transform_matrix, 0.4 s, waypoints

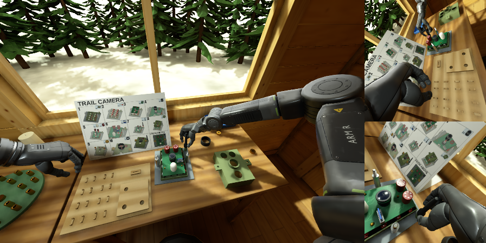R 505 -132 61, -13 20 -97, 85 53 0, 16, tips 15 25 125, 15 69 126, 6 43 74, -10 40 66, -22 39 60. L 379 290 172, 0 0 -100, -51 86 0, 13, tips 15 -33 125, 24 -61 126, 7 -61 126, -10 -41 66, -22 -39 59. Base. Camera 95 -17 566, 74 -17 -65, -22 -98 1
right matrix: -0.515 0.847 -0.130 0.505 0.823 0.532 0.200 -0.132 0.238 -0.004 -0.971 0.061; gripper: 0.016; thumb: 0.015 0.025 0.125; index: 0.015 0.069 0.126; middle: 0.006 0.043 0.074; ring: -0.010 0.040 0.066; little: -0.022 0.039 0.060
left matrix: -0.862 -0.507 0.000 0.379 -0.506 0.862 0.005 0.290 -0.002 0.004 -1.000 0.172; gripper: 0.013; thumb: 0.015 -0.033 0.125; index: 0.024 -0.061 0.126; middle: 0.007 -0.061 0.126; ring: -0.010 -0.041 0.066; little: -0.022 -0.039 0.059
base: 0.000 0.000 0.000

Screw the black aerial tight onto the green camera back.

right matrix: -0.807 0.554 -0.204 0.505 0.539 0.833 0.126 -0.133 0.240 -0.008 -0.971 0.051; little: -0.021 0.039 0.060
left matrix: -0.862 -0.507 -0.001 0.379 -0.507 0.862 0.005 0.289 -0.002 0.004 -1.000 0.172; gripper: 0.012; little: -0.021 -0.039 0.059
